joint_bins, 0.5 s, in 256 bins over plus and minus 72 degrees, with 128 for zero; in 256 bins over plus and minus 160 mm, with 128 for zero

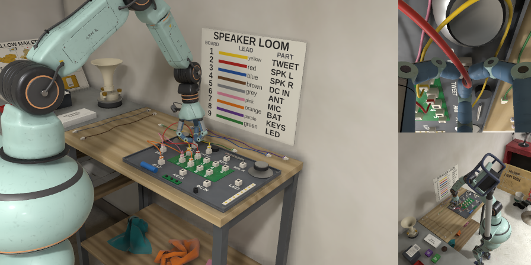R joints 2 44 97 -14 34 40, 520 -52 32, 0 -14 -99, 87 -49 7, 7, tips 0 -13 133, 11 7 133, -6 4 130. Torso joints 306. Base. Camera -412 -900 603, 69 61 -39, 67 -74 2

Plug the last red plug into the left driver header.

132 128 128 143 127 112 0 128 127 129 129 129 130 127 129 130 128 128 128 128
